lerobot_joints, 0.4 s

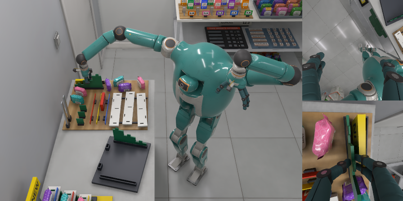R joints 82 90 -111 61 112 -68 123, 358 -686 88, -15 -13 -98, -75 -63 20, 3, tips 0 -11 146, 12 9 147, -12 9 147. L joints 169 90 -118 101 -45 115 -48, 279 324 522, 0 0 -100, 0 -100 0, 126, tips 0 75 145, 12 -74 147, -12 -74 147. Torso joints 486. Base. Camera 1254 683 1543, -52 -45 -73, -65 76 -1
{"right_j1.pos": 81.8, "right_j2.pos": 89.7, "right_j3.pos": -110.7, "right_j4.pos": 61.4, "right_j5.pos": 112.1, "right_j6.pos": -68.3, "right_j7.pos": 122.8, "right_grip.pos": 2, "right_thumb_x.pos": 0.0, "right_thumb_y.pos": -10.9, "right_thumb_z.pos": 145.6, "right_index_x.pos": 11.5, "right_index_y.pos": 8.9, "right_index_z.pos": 146.9, "right_middle_x.pos": -11.5, "right_middle_y.pos": 8.6, "right_middle_z.pos": 147.2, "left_j1.pos": 168.6, "left_j2.pos": 90.1, "left_j3.pos": -118.4, "left_j4.pos": 100.8, "left_j5.pos": -45.1, "left_j6.pos": 115.1, "left_j7.pos": -47.7, "left_grip.pos": 100, "left_thumb_x.pos": 0.0, "left_thumb_y.pos": 75.1, "left_thumb_z.pos": 145.4, "left_index_x.pos": 11.5, "left_index_y.pos": -74.1, "left_index_z.pos": 146.5, "left_middle_x.pos": -11.5, "left_middle_y.pos": -74.1, "left_middle_z.pos": 146.5, "t1.pos": 486.1, "forward.pos": 0.0, "left.pos": 0.0, "turn_left.pos": 0.0}

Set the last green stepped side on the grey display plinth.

{"right_j1.pos": 83.1, "right_j2.pos": 90.7, "right_j3.pos": -110.3, "right_j4.pos": 62.0, "right_j5.pos": 111.3, "right_j6.pos": -69.8, "right_j7.pos": 123.1, "right_grip.pos": 0, "right_thumb_x.pos": 0.0, "right_thumb_y.pos": 18.1, "right_thumb_z.pos": 126.6, "right_index_x.pos": 11.5, "right_index_y.pos": -14.1, "right_index_z.pos": 133.9, "right_middle_x.pos": -11.5, "right_middle_y.pos": -15.4, "right_middle_z.pos": 133.1, "left_j1.pos": 168.6, "left_j2.pos": 90.1, "left_j3.pos": -118.4, "left_j4.pos": 100.8, "left_j5.pos": -45.1, "left_j6.pos": 115.1, "left_j7.pos": -47.6, "left_grip.pos": 100, "left_thumb_x.pos": 0.0, "left_thumb_y.pos": 75.1, "left_thumb_z.pos": 145.4, "left_index_x.pos": 11.5, "left_index_y.pos": -74.1, "left_index_z.pos": 146.5, "left_middle_x.pos": -11.5, "left_middle_y.pos": -74.1, "left_middle_z.pos": 146.5, "t1.pos": 486.1, "forward.pos": -0.1, "left.pos": 0.0, "turn_left.pos": 0.0}
